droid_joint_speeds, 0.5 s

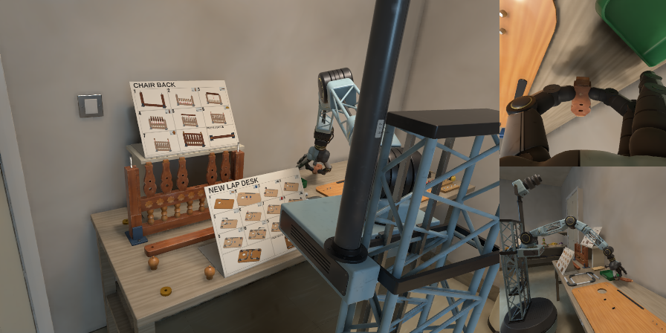R joints 17 67 -16 66 25 26 -83, 923 -408 804, 34 -19 -92, 71 70 12, 20, tips 0 -24 157, 30 107 171, 0 20 159, -30 105 171. Torso joints 534. Base. Camera -518 640 1469, 85 -38 -35, -39 -92 6

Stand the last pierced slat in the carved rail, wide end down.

[-0.14, -0.47, 0.08, 0.65, 0.21, -0.35, 0.31, 0.96, 0.000, 0.004, -0.004, 0.000, -0.013, 0.007, 0.000, -0.006, -0.006, 0.000, -0.014, 0.005, 0.000, 0.000, 0.000, 0.000]
